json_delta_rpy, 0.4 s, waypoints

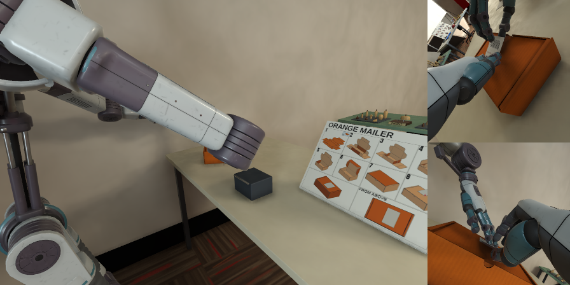R 806 104 110, 54 53 -66, 47 46 75, 17, tips 21 39 154, 30 76 155, 6 76 154. L 831 274 63, 19 10 -98, -40 92 1, 35, tips 73 -128 92, 38 -177 119, 6 -190 125. Base. Camera -40 -718 481, 64 71 -29, 72 -69 -9

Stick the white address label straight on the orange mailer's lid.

{"right": {"position": {"x": -2.4, "y": -5.2, "z": -2.1}, "rotation": {"roll": 0.0, "pitch": 0.2, "yaw": 0.0}, "thumb": {"thumb_x": -0.2, "thumb_y": -0.5, "thumb_z": 0.1}, "index": {"index_x": 0.0, "index_y": -0.5, "index_z": 0.1}, "middle": {"middle_x": 0.0, "middle_y": -0.5, "middle_z": 0.0}}, "left": {"position": {"x": -2.2, "y": 2.0, "z": -21.3}, "rotation": {"roll": 6.3, "pitch": 3.6, "yaw": 0.7}, "grip": 0.17, "thumb": {"thumb_x": 0.7, "thumb_y": 0.5, "thumb_z": -0.1}, "index": {"index_x": 2.2, "index_y": 5.6, "index_z": 6.9}, "middle": {"middle_x": 1.4, "middle_y": 14.3, "middle_z": 14.2}}, "base": {"forward": -0.1, "left": 0.0, "turn_left": 0.0}}
